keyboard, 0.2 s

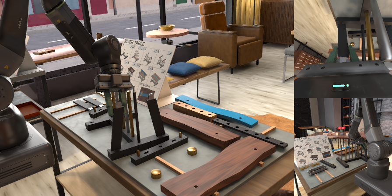R -125 368 884, 11 82 -56, 87 19 45, 33. Base. Camera 532, -3 35 94, 100 8 0

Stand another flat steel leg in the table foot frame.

> f1 z10
